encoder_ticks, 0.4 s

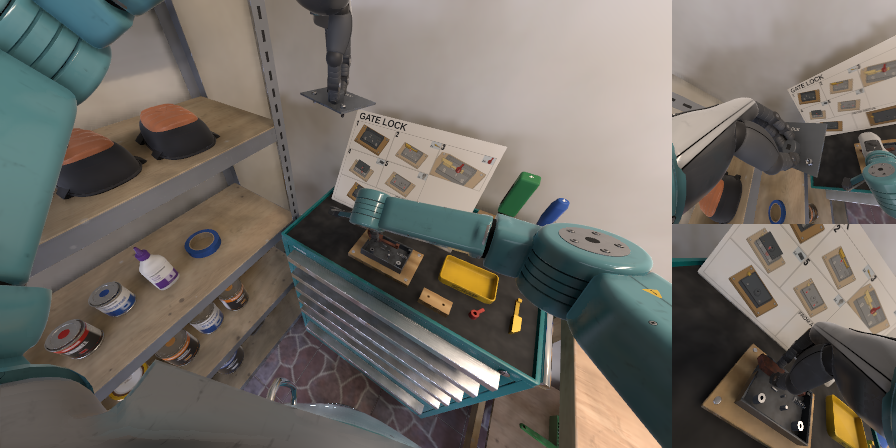R joints 77 1 -96 73 37 -85 100, 541 14 59, 5 -2 -100, 94 -34 6, 3, tips 15 34 124, 16 59 125, 7 44 63. L joints 117 28 -78 93 77 -102 71, 497 125 424, 0 0 -100, -98 -18 0, 18, tips 15 -29 124, 25 -62 125, 6 -61 125. Torso joints 445. Base. Camera 108 21 542, 66 18 -73, 26 -97 0
2926,2056,958,2878,2465,1081,3181,3,15,34,124,16,59,125,7,44,63,3385,2366,1155,3107,2925,888,2860,18,15,-29,124,25,-62,125,6,-61,125,445,0,0,2048

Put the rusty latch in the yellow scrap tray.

2964,2163,957,3024,2489,1052,3193,0,17,52,118,19,43,119,7,44,63,3386,2365,1155,3107,2925,887,2861,3,16,-44,120,24,-56,123,6,-51,120,445,0,0,2048
